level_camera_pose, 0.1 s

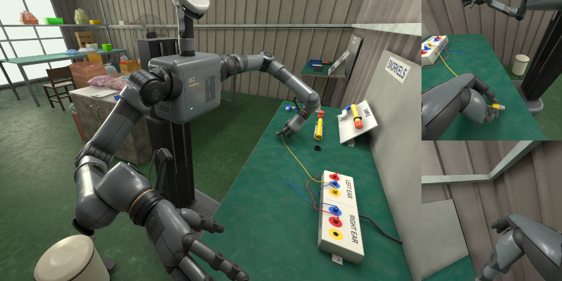R 22 317 181, 85 52 -3, 16 -32 -93, 96, tips 17 -13 122, 29 106 123, 6 107 125, -18 107 121. L 390 526 959, -47 82 34, 40 -14 90, 0, tips 15 -34 123, 24 -57 125, 6 -44 72, -13 -40 64. Base. Camera 559, 0 51 86, 100 0 0
R506579295585552497516468407096t500500500i500500500m500500500r500500500 L598632490453582534540486590000t500500500i500500500m500500500r500500500 B500500500

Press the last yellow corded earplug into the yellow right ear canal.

R505579295 L596626484457586527538491592000t502497499i500503499m500500498r500500498
